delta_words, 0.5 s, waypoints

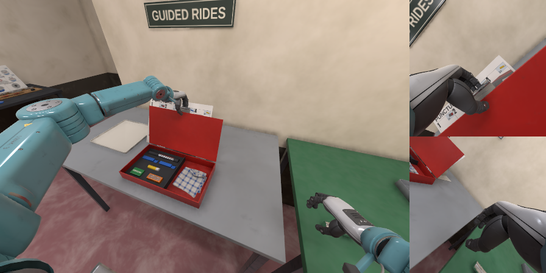R 333 437 180, 2 95 30, 7 -30 95, 41, tips 15 19 125, 21 75 126, 4 75 125. L -111 319 645, 11 96 28, -35 30 -89, 33, tips 15 -22 125, 21 -71 125, 4 -71 125. Base. Head 19 37. Camera 600, 0 61 79, 100 0 0

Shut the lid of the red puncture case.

R close 1t500500500i500500500m500501500 L left 18 up 1 near 48 tipaway 4 tipright 2 close 1t500501500i500500500m500500500 B500500500 E500500
